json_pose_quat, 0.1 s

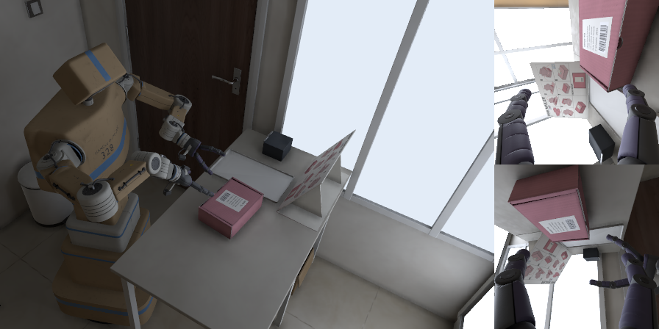R 470 -101 217, 47 53 -70, -75 66 0, 126, tips 0 -75 146, 0 74 146. L 506 63 179, 89 -23 -38, -35 17 -92, 126, tips 0 75 146, 0 -74 147. Base. Camera 691 -1168 1297, -3 75 -66, 99 13 10
{"right": {"position": [0.470, -0.101, 0.217], "rotation": [0.352, -0.378, 0.841, 0.160], "gripper": 0.126, "thumb": [0.000, -0.075, 0.146], "index": [0.000, 0.074, 0.146]}, "left": {"position": [0.506, 0.063, 0.179], "rotation": [0.357, -0.483, 0.677, -0.425], "gripper": 0.126, "thumb": [0.000, 0.075, 0.146], "index": [0.000, -0.074, 0.147]}, "base": [0.000, 0.000, 0.000]}

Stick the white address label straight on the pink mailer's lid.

{"done": true}
